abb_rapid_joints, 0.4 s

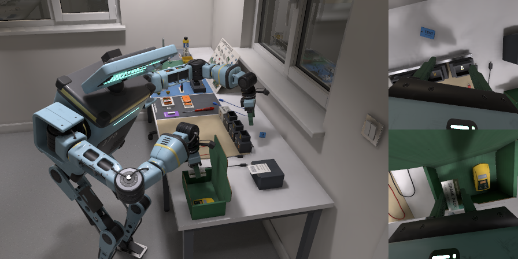R joints 106 10 -74 98 69 -96 44, 487 41 862, 15 13 -98, 62 -78 -1, 35. L joints 126 69 -91 86 86 -83 31, 564 503 907, 20 4 -98, 25 -97 1, 80. Torso joints 347. Base. Camera 973 -936 1746, -39 76 -53, 89 46 1
T_ROB_R: MoveAbsJ [105.7,10.0,-74.5,98.1,68.5,-95.8,44.5], vmax, fine, tool0;
T_ROB_R: g_MoveTo 35.1;
T_ROB_L: MoveAbsJ [125.8,69.4,-90.6,85.7,86.0,-83.1,30.7], vmax, fine, tool0;
T_ROB_L: g_MoveTo 80.1;
Set_torso [347.1];
Set_base [0.0,0.0,0.0];

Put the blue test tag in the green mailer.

T_ROB_R: MoveAbsJ [105.8,10.0,-74.4,98.1,68.6,-95.9,44.5], vmax, fine, tool0;
T_ROB_R: g_MoveTo 32.2;
T_ROB_L: MoveAbsJ [122.9,66.0,-92.9,62.3,89.5,-78.1,9.5], vmax, fine, tool0;
Set_base [0.0,0.1,0.0];
